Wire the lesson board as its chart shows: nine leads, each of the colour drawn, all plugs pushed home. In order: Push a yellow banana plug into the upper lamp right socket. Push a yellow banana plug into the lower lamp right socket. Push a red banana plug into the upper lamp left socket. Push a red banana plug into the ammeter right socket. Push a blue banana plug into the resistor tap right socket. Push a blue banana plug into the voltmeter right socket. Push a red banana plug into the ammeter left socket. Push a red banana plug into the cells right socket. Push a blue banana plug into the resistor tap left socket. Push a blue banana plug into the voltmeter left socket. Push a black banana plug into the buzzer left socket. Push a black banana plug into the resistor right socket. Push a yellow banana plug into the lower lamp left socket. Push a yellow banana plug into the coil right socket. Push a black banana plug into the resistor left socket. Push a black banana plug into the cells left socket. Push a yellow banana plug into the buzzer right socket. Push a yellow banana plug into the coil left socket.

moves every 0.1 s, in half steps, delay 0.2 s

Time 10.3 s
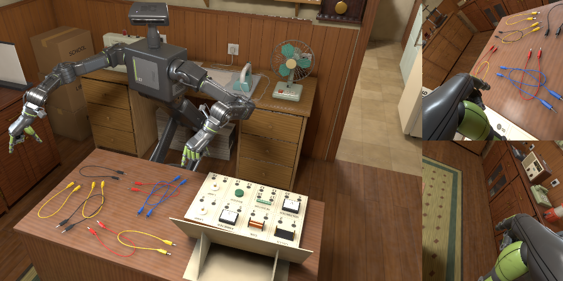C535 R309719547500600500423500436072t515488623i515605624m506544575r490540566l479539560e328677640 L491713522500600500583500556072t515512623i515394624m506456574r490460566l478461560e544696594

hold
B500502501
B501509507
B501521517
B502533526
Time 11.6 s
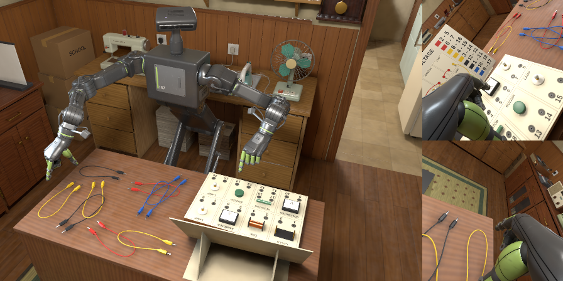C535 R371719502499600500438500421072t515488623i515605624m506544575r490540566l479539560e371677596 L554714516499600500570500572072t515512623i515394624m506456574r490460566l478461560e592696598

B501510507
B502507505
B505515512
L504500500 B509527523
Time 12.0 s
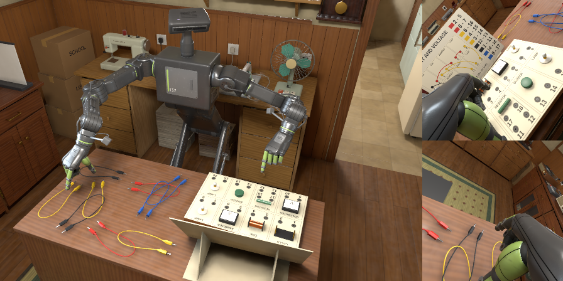C535 R384719495499600500442500419072t515488623i515605624m506544575r490540566l479539560e379677590 L567713517500600500566500575072t515512623i515394624m506456574r490460566l478461560e600695600

B512538532
B514546537
B515551540
B515551541
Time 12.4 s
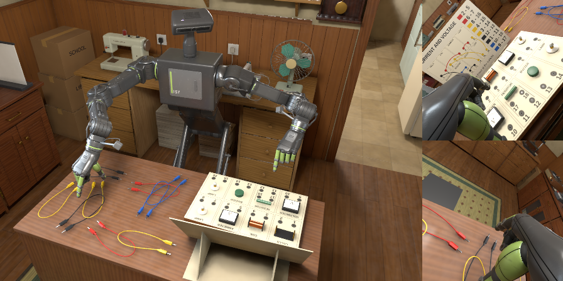C535 R407719480500600500448500414072t515488623i515605624m506544575r490540566l479539560e399677571 L587713516500600500560500580072t515512623i515394624m506456574r490460566l478461560e617695602

B514548539
B512542535
B510534528
B507523519
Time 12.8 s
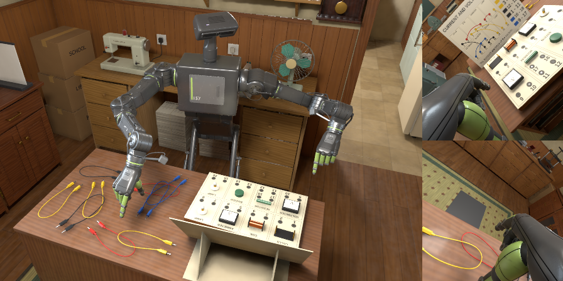C535 R448719460499600500459500409072t515488623i515605624m506544575r490540566l479539560e426677550 L622713518500600500550500586072t515512623i515394624m506456574r490460566l478461560e640696606

B503511509
hold
hold
hold
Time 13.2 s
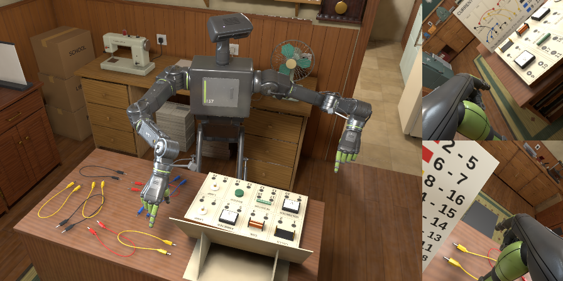C535 R465719454499600500463500407072t515488623i515605624m506544575r490540566l479539560e434677545 L636714520499600500546500589072t515512623i515394624m506456574r490460566l478461560e647696609

hold
hold
hold
hold
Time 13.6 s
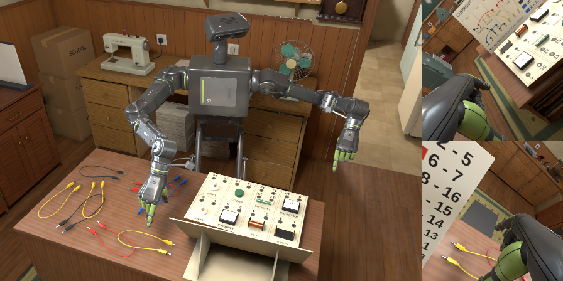C535 R464719454500600500463500407072t515488623i515605624m506544575r490540566l479539560e435677545 L635713520500600500546500589072t515512623i515394624m506456574r490460566l478461560e647696608

hold
hold
hold
R501522503t500508502i500486502
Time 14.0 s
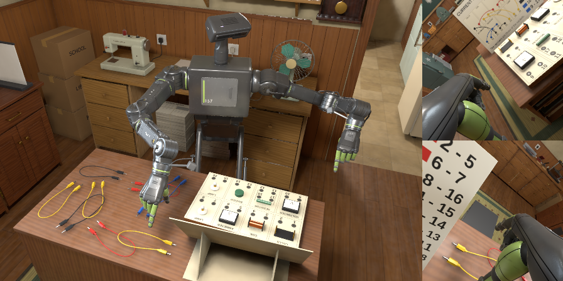C535 R464719454500600500463500407072t515488623i515605624m506544575r490540566l479539560e435677545 L635713520500600500546500589072t515512623i515394624m506456574r490460566l478461560e647696608

R504550502t500512501i500482498
R504576502t500512501i500485496
R504590502t500509498i501487484
R504596502t500509492i501489485
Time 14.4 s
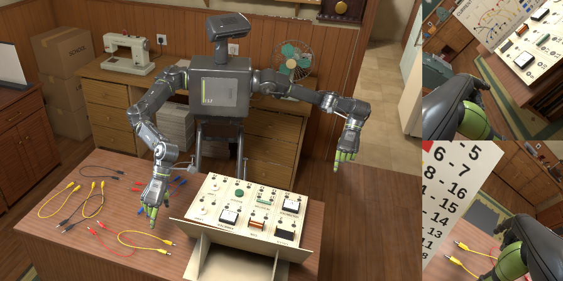C535 R464726454500600500463500407054t515498625i515589624m506544575r490540566l479539560e436682545 L635713520500600500546500589072t515512623i515394624m506456574r490460566l478461560e647696608

R504588502498498499500t500512485i501491490
R501568503t500511485i501491497
R498546504t501511490i501494500e511518500
R498522504t501511496i501495500e508506497
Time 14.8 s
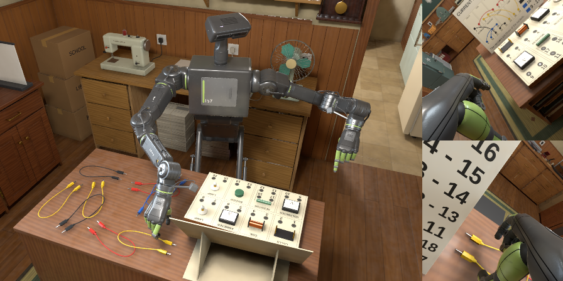C535 R465747454500600500464500407032t516512613i516575608m506544575r490540566l479539560e439692546 L635713520500600500546500589072t515512623i515394624m506456574r490460566l478461560e647696608

Rt501510499i500496500e503500499
R499498502t500501499i500497499
Rt501506497i502490496m500500497r500500498l500501498
Rt500501500i500499500m500500499r499500500l500501500
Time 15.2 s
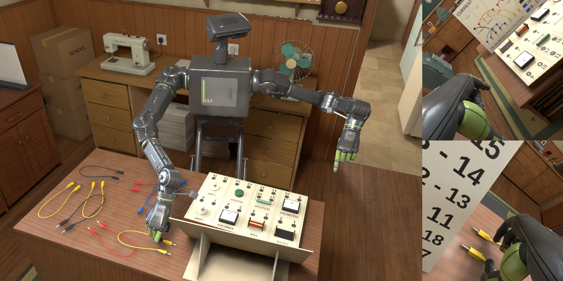C535 R465751454500600500464500407016t517525607i517568608m506543574r490540566l479539560e439693546 L635713520500600500546500589072t515512623i515394624m506456574r490460566l478461560e647696608

Rt501502500m500500501r500500501
R499500502t500502500i500499500m500500501r500500501l500499500
R510516502500502500500t500501500i500501500m500500501l500499500
R521536502
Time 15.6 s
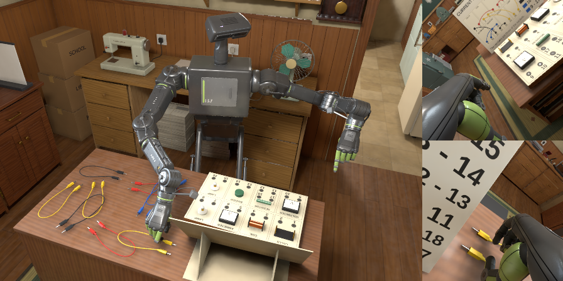C535 R465751454500600500464500407013t517527606i517565608m506543574r490540566l479540560e439693546 L635713520500600500546500589072t515512623i515394624m506456574r490460566l478461560e647696608

R519544502502502501500
R508540501t500504501i500496501
R501524503t500505500
R497512503i500495500
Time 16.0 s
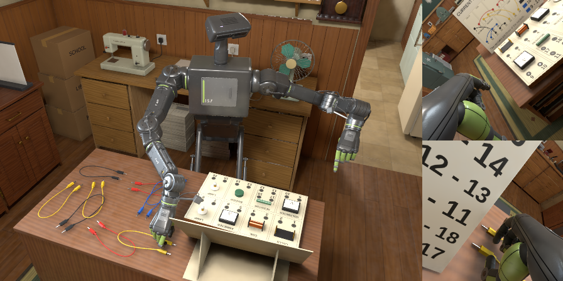C535 R469759454500600501463501407012t517528606i518566607m506543574r490540566l478539559e446696546 L635713520500600500546500589072t515512623i515394624m506456574r490460566l478461560e647696608

Ri501495500
Rt500502500i500495500
Rt500502500i500495500
Rt501501498i501497498m500500499r500500499
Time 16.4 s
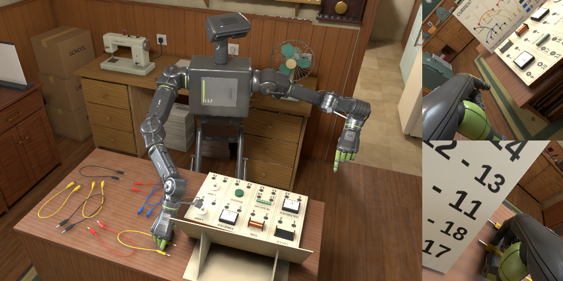C535 R469762454500600500463500407004t517533606i518560608m506543574r490540566l478539559e447697546 L635713520500600500546500589072t515512623i515394624m506456574r490460566l478461560e647696608

Rt501506496i501493495m500500497r500500497l501501498
Rt501511494i502490493m500500497
Rt501510495i502491495m500500497r500500497l501501497
R499496502t501511496i502490496m500500497r500500497
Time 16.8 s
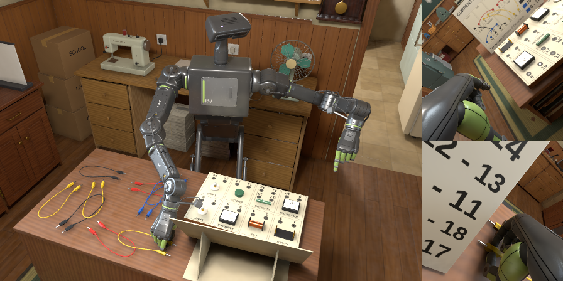C535 R469762454500600501463500407002t518534605i519557606m506543572r490540564l479539558e447697546 L635713520500600500546500589072t515512623i515394624m506456574r490460566l478461560e647696608

R499478502m500500497r500500497l500500498
R499458502t501511495i501489495m500500497r500500497l500500498
R497440501t502512494i502488494m500500497r500500497l500500498
R497436501
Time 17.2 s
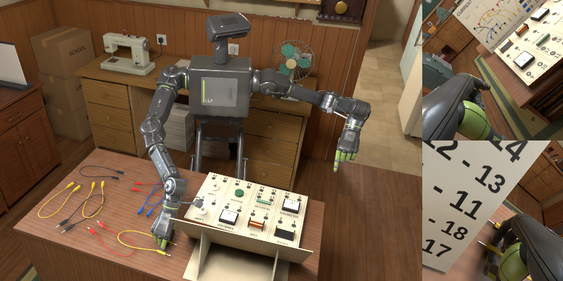C535 R469759454500600501463500407001t517535606i519557607m506543568r490540561l479540555e445696546 L635713520500600500546500589072t515512623i515394624m506456574r490460566l478461560e647696608

R499456502m500500497r500501497l500501498
hold
hold
Rm500501499r500501499l500501499
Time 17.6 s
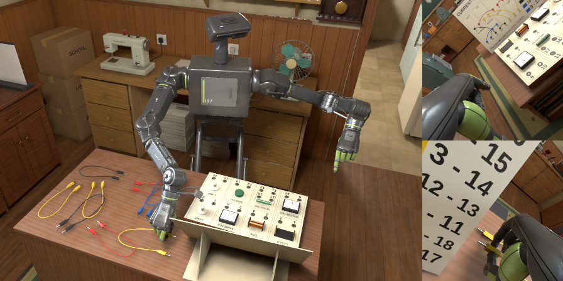C535 R469749454500600500463500407000t518534606i519556608m506543565r490541558l478540553e442692545 L635713520500600500546500589072t515512623i515394624m506456574r490460566l478461560e647696608

R498498506
R496492529500488500500e457496514
R492486558500474500500m500501499r499501499l500500499e416496529
R489482587500464500500e392498547
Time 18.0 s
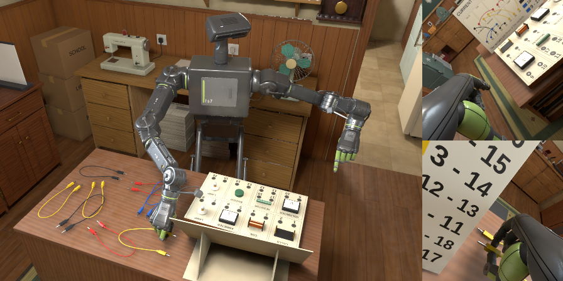C535 R469749456499600501466500406001t518534606i519556608m506544563r490542557l478542552e438692546 L635713520500600500546500589072t515512623i515394624m506456574r490460566l478461560e647696608

R489482606501454498500e389498559
R489480615501448498500e394492567
R491482620501446498500e402488575
R491490625503446499500e414488578
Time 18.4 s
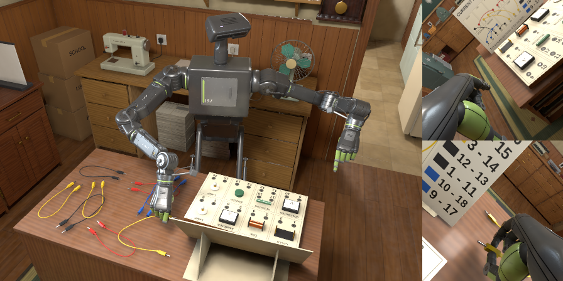C535 R467745477499600499498499400001t518534606i519556608m506545563r490542556l478542551e414691559 L635713520500600500546500589072t515512623i515394624m506456574r490460566l478461560e647696608

R490494624503444499500e424484580
R488498623503444499500e431482583
R487504625503444499500e438480587
R489514626503446497500e450482585
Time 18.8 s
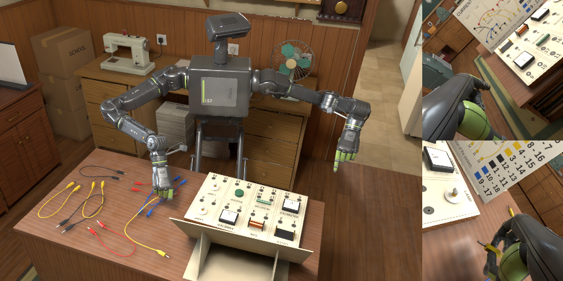C535 R465744504499600499538500407001t518534606i519556608m506545562r490542556l478542551e397688576 L635713520500600500546500589072t515512623i515394624m506456574r490460566l478461560e647696608

R490522622502446496500e457480584
R490530618501448498500
R489538611503450499500
R492550584503462499500
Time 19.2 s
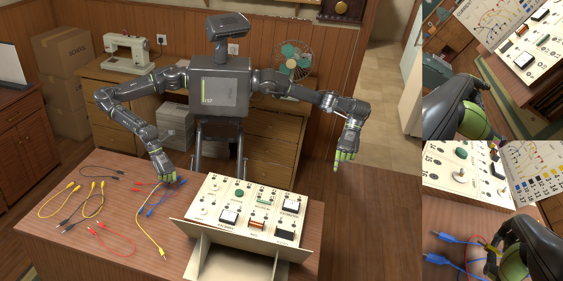C535 R462749531500600500571500430001t518534606i519556608m506545562r490542556l478542551e387684594 L635713520500600500546500589072t515512623i515394624m506456574r490460566l478461560e647695608

R496558549501478498500
R497554523500490500500
R498540506t501511495i502490495
R499522502t501505498i501496498
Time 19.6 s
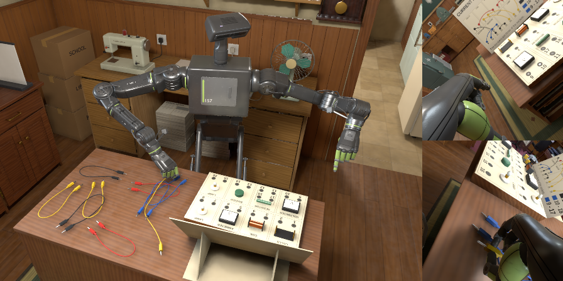C535 R461760543500600500583500445001t518534606i519556608m506545562r490542556l478542551e386685600 L635713520500600500546500589072t515512623i515394624m506456574r490460566l478461560e647695608

R499512502t500499500i500501500
R499510502t500497500i499502500
Rt500495500i499504500
Rt500492501i499509501m500499504r500500503l501499503
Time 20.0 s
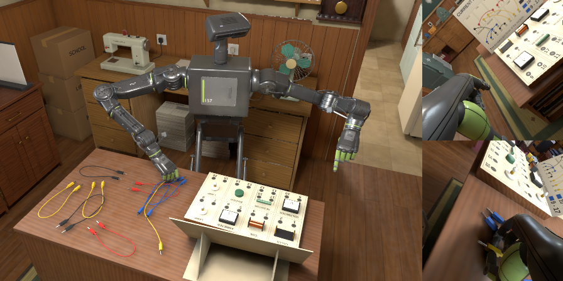C535 R461762543500600499583500445003t517533605i519558607m506545562r490542556l478542551e386686600 L635713520500600500546500589072t515512623i515394624m506456574r490460566l478461560e647695608

Rt500492501i498511502m500498507r500499504
Rt500493502i498512503m500498507r500498507l501498506
Rt500495502i498509503m500500506
Rt500498501i499503502m500500505r500499506l500499505
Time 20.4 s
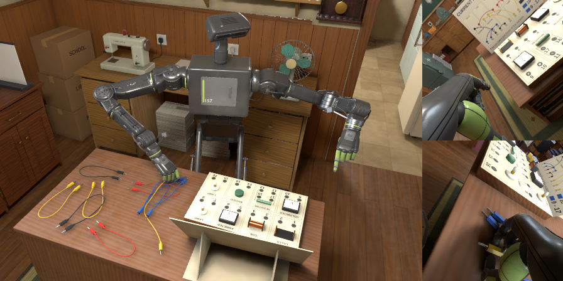C535 R461762543500600500584500445013t517526605i518565606m506543569r490541560l479540555e386686600 L635713520500600500546500589072t515512623i515394624m506456574r490460566l478461560e647695608

R497504501t500504500i500495500m500500502r500500502l500500502
R497482501t501509498i502490498m500500497r500501498l500501498
R497454501t501512497i502488496m500500497r500500497l501501497
R499438497t500499501i499504502m500500502r500500502l501500502
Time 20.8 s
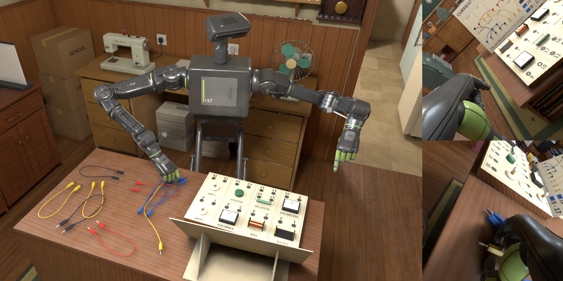C535 R461761543500600500584500445009t517529605i518562606m506543572r490541564l478539558e386686600 L635713520500600500546500589072t515512623i515394624m506456574r490460566l478461560e647695608

R500440500m500500502r500499503l500500502
R500460500m500500502r500500502l500500502
Rm500501502r500500501l500500501
hold
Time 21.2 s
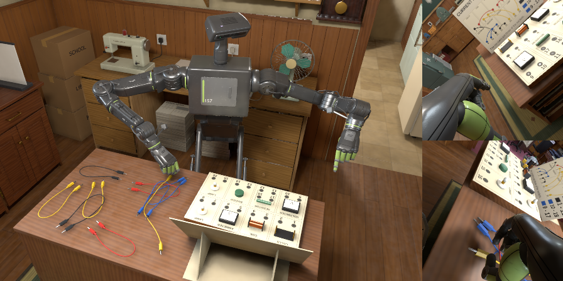C535 R461749543499600500583500445010t517529606i517565608m506543573r490540565l478540559e385682602 L635713520500600500546500589072t515512623i515394624m506456574r490460566l478461560e647695608

hold
hold
R499498502
R500500500
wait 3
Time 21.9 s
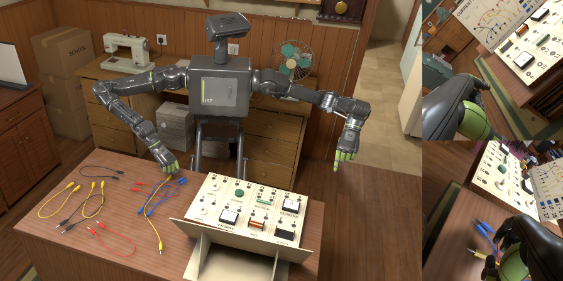C535 R461750543500600500583500445012t517528606i517566608m506544574r490540566l479539560e385682602 L635713520500600500546500589072t515512623i515394624m506456574r490460566l478461560e647695608

R499480502501492498500
R499462502501482498500
R499472502500464500500
R501490503500448500500
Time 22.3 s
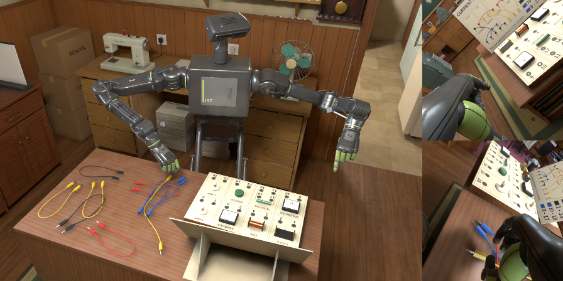C535 R461746543500600500587500450012t517528606i517566608m506544574r490540566l479539560e385681602 L635713520500600500546500589072t515512623i515394624m506456574r490460566l478461560e647695608

R501498503500438500500
R501500503500434500500e512504457
R501500503500432500500
R500500504500432500500
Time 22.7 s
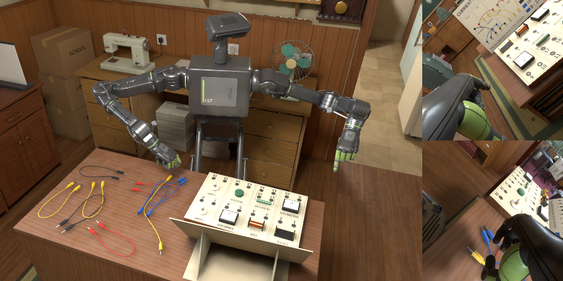C535 R462745544500600500600500493012t517528606i517566608m506544574r490540566l479539560e387682595 L635713520500600500546500589072t515512623i515394624m506456574r490460566l478461560e647695608

R502500505501432498500
R502500505502430501500
R500500504502432501500
R500500504500432500500
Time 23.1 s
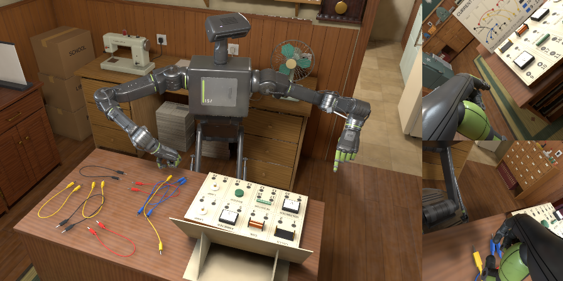C535 R462745545500600500590500544012t517528606i517566608m506544574r490540566l479539560e392685584 L635713520500600500546500589072t515512623i515394624m506456574r490460566l478461560e647695608

R500500504500432500500e534502447
R500498504500432500500
R500498504500432500500
R502500505500432500500
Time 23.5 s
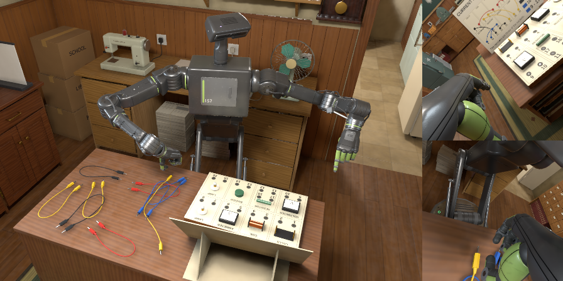C535 R463745545500600500556500583012t517528606i517566608m506544574r490540566l479539560e399686573 L635713520500600500546500589072t515512623i515394624m506456574r490460566l478461560e647695608

R502500505500432500500
R499500506499432502500e535492461
R499500506499434502500e535480461
R502498505500434500500e535464461
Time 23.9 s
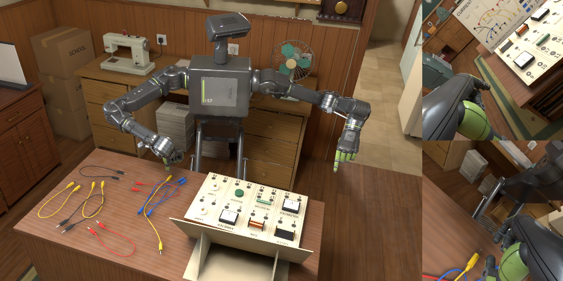C535 R463745546500600500506500600012t517528606i517566608m506544574r490540566l479539560e407686564 L635713520500600500546500589072t515512623i515394624m506456574r490460566l478461560e647695608

R502498505500432500500e537448459
R500500504500432500500e537454464
R500500504500432500500e532462472
R499498506500434500500e533464475
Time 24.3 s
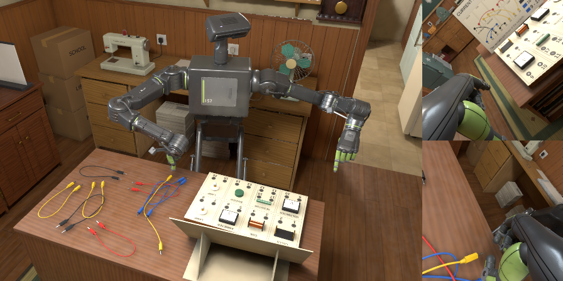C535 R464745547500600500456500590012t517528606i517566608m506544574r490540566l479539560e414677556 L635713520500600500546500589072t515512623i515394624m506456574r490460566l478461560e647696608

R500500504500440500500e529470478
R500508504500448500500e530476482
R500524504500468500500e522492485
R498538504500486500500e515512491
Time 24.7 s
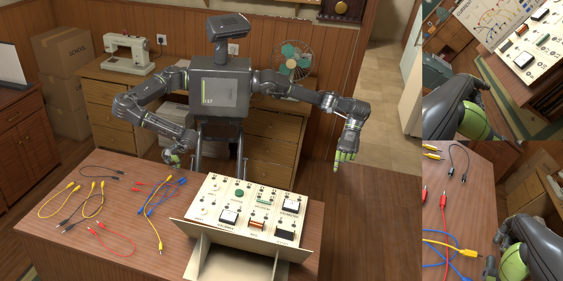C535 R464746547500600500420500560012t517528606i517566608m506544574r490540566l479539560e421670551 L635713520500600500546500589072t515512623i515394624m506456574r490460566l478461560e647695608

R497526501
hold
R499498502500500500500
hold
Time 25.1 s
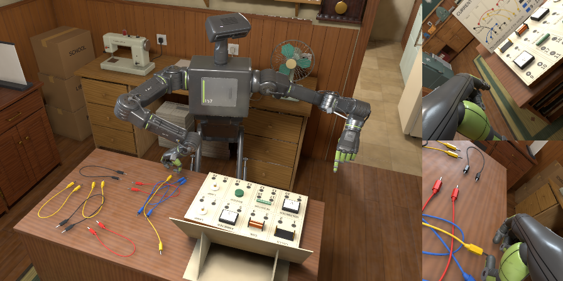C535 R464752548500600500416500555012t517528606i517566608m506544574r490540566l479539560e422672550 L635713520500600500546500589072t515512623i515394624m506456574r490460566l478461560e647695608

R499500506500498500500
R505510519501490498500
R510522533501482498500
R509530530500482500500
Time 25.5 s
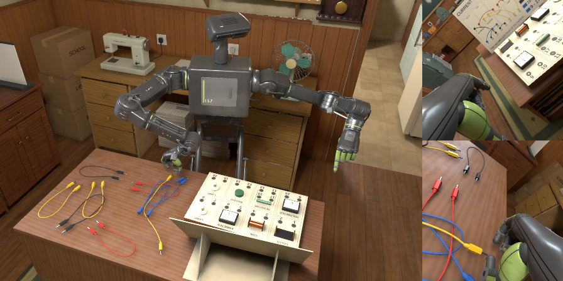C535 R465753549500600501415500552012t517528606i517566608m506544574r490540566l479539560e423673550 L635713520500600500546500589072t515512623i515394624m506456574r490460566l478461560e647695608

R506534522500486500500
R503532514
R499526506498498499500
R497514501
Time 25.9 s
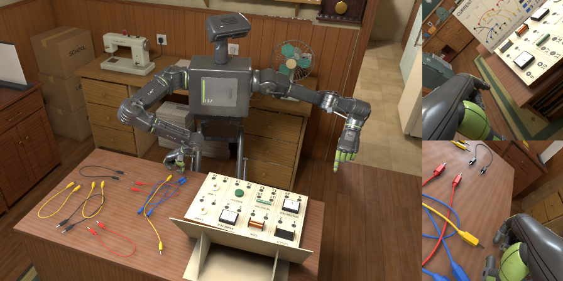C535 R466760554500600501410500543012t517528606i517566608m506544574r490540566l479539560e426678549 L635713520500600500546500589072t515512623i515394624m506456574r490460566l478461560e647695608

R497504501500500500500
hold
hold
R499504502
R499506502
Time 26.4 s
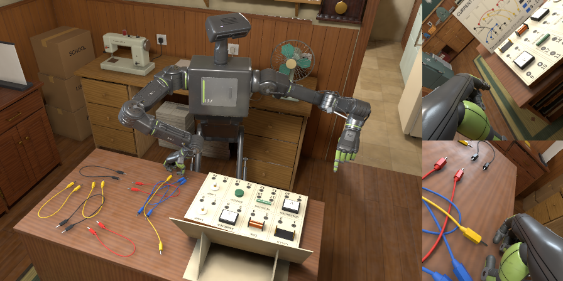C535 R466762554500600500410500543012t517528606i517566608m506544574r490540566l479539560e426679549 L635713520500600500546500589072t515512623i515394624m506456574r490460566l478461560e647695608

R499506502
hold
hold
R492500488t500499501
R485498474
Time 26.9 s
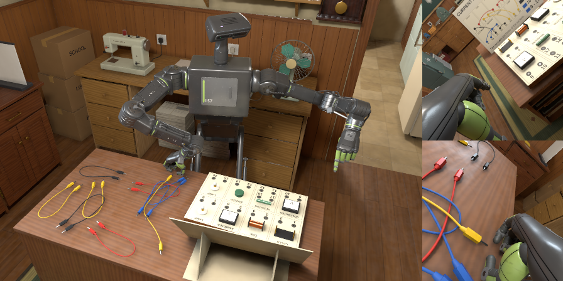C535 R466762554500600500410500543012t517528606i517566607m506544574r490540566l479539560e426679549 L635713520500600500546500589072t515512623i515394624m506456574r490460566l478461560e647695608

R481498463i500501502
R479498463t500505500i500496501
R486500477
R495504491i500495500
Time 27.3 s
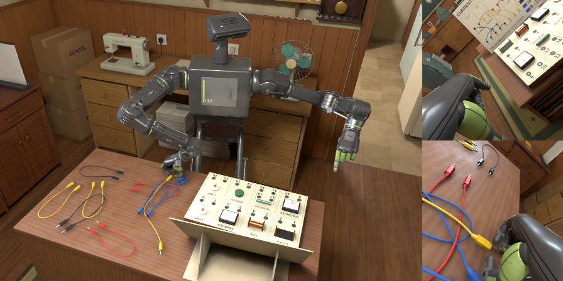C535 R463762547500600500410500543011t517528607i517565608m506544574r490540566l479539560e424677550 L635713520500600500546500589072t515512623i515394624m506456574r490460566l478461560e647695608

Rt500502500i500495500
hold
Rt500502500i500495500
Rt500503500i500495500
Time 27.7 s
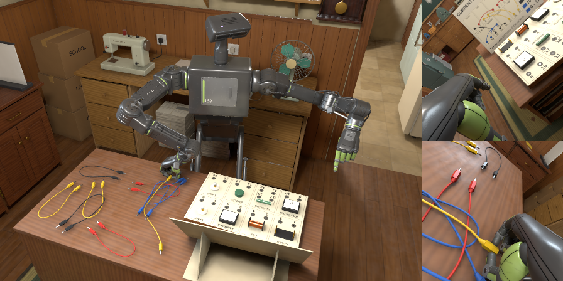C535 R462762546500600500410500543004t517533606i518559608m506544574r490540566l479539560e424677550 L635713520500600500546500589072t515512623i515394624m506456574r490460566l478461560e647695608

Rt500500499i500499499
Rt501505497i501495497m500500498r500500498l500500498
Rt502509495i502491495m500500497r500500497
R499498502t502511494i502490495m500500497r500500497l501500497
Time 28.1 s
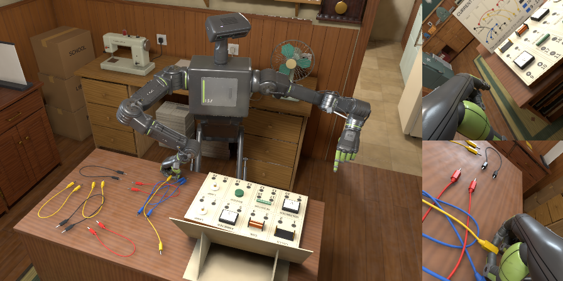C535 R462762546500600500410500543002t517534606i519557607m506544574r490540566l478540559e424677550 L635713520500600500546500589072t515512623i515394624m506456574r490460566l478461560e647695608

R499480502i502490495m500500497r500500497
R498458504t501511495i502490495m500500497r500500497l501501498
R499442502m500500497r500500497l501501498e493458501
R499440502i500489495m500500497r500500497l500500498
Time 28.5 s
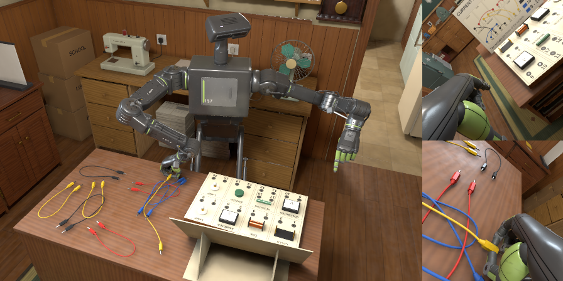C535 R462758546500600500410500543000t518535605i521556607m507544570r490540562l479540556e423675550 L635713520500600500546500589072t515512623i515394624m506456574r490460566l478461560e647695608

R499460502m500500497l500500498
Rt503511495m500500497r500501497l500500498
hold
Rm500500497r500501498l500501498
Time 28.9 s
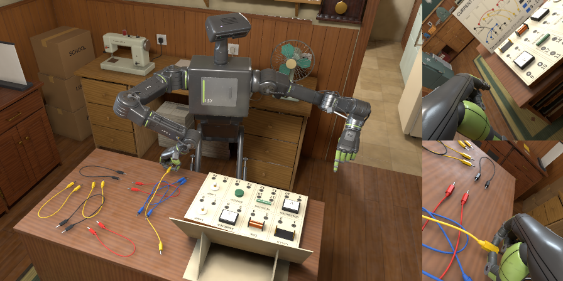C535 R462750546500600500410500543000t517535606i519556607m507544566r490540559l479540553e422669551 L635713520500600500546500589072t515512623i515394624m506456574r490460566l478461560e647695608

hold
Le494516493
Rm500501499r500501499l500501499 Le489528484
Le486534481
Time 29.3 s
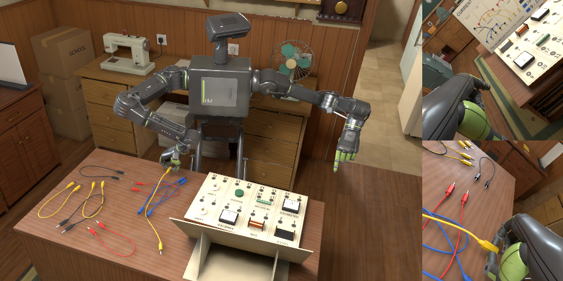C535 R462750546500600500410500543000t517535606i519556608m507544563r490541557l478541551e422669551 L635713520500600500546500589072t515512623i515394624m506456574r490460566l478461560e646697608

Le484536478
Le481538474
Le482534477
hold
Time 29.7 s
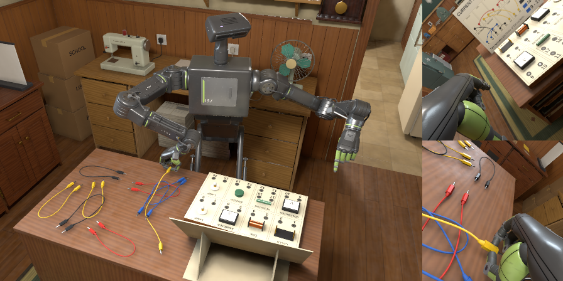C535 R462750546500600500410500543001t517535606i519556608m507545562r490542556l478542551e422669551 L635713520500600500546500589072t515512623i515394624m506456574r490460566l478461560e643705603

hold
L497496501
hold
hold
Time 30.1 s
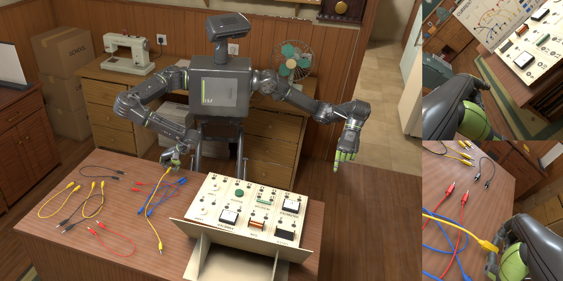C535 R462750546500600500410500543001t517535606i519556608m507545562r490542556l478542551e422669551 L635713520500600500546500589072t515512623i515394624m506456574r490460566l478461560e642707601

R498486499497516501500 L467494505498516495500t500496501i500504501
R499472497493536501500 L433488508496532489500t500489502i500510502
R500462496489550504500 L406482511496544485500t500488501i500514501
R500458496489560506500 L388480512495554482500t500488500i500513500
